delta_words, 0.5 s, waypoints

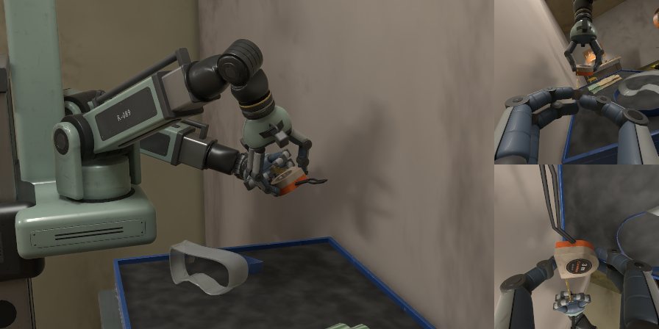R 69 312 1196, 34 89 29, -85 42 -30, 49, tips 0 -33 145, 12 33 146, -12 35 147. L 54 346 1370, 24 -19 -95, -83 48 -30, 3, tips 0 12 130, 12 -11 131, -12 -4 129. Camera 497, 0 23 97, 100 1 0

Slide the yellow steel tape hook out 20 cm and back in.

R right 0 tipaway 0 close 15t500527491i500479495m500477494 L right 25 up 19 near 98 tipaway 0 close 3t500496498i500504498m500500500
